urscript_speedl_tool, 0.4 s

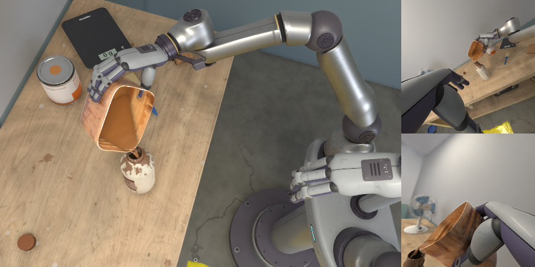R -114 728 404, -42 67 -62, -76 -63 -17, 99, tips 16 -4 137, 28 113 136, 6 108 139, -17 108 135. L 298 605 182, 0 100 0, 100 0 -7, 106, tips 17 12 136, 28 -115 137, 5 -116 138, -18 -116 134. Camera 1901, 9 91 41, 99 -10 0

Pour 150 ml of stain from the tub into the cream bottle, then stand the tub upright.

speedl(in_tool([0.005, 0.001, -0.002, -0.01, -0.01, -0.01]), a=5) # right
rq_move(53) # right
set_thumb([0.000, 0.000, 0.000]) # right
set_index([0.000, 0.000, 0.000]) # right
set_middle([0.000, 0.000, 0.000]) # right
set_ring([-0.003, 0.001, 0.002]) # right
speedl(in_tool([0.000, 0.000, 0.000, 0.00, 0.00, 0.00]), a=5) # left
rq_move(0) # left
set_thumb([0.000, 0.000, 0.000]) # left
set_index([0.000, 0.000, 0.000]) # left
set_middle([0.000, 0.000, 0.000]) # left
set_ring([0.000, 0.000, 0.000]) # left
